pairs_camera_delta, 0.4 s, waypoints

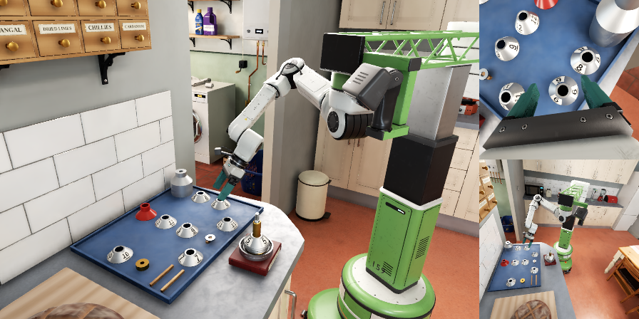R -76 120 1274, -53 82 20, -25 -38 89, 83. Base. Camera 689, 1 -92 -40

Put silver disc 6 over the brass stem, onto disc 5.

position x=-2 y=+42 z=+22 rotation rx=+0.1 ry=-0.6 rz=-0.2 | base forward=+0 left=+0 turn_left=+0.0
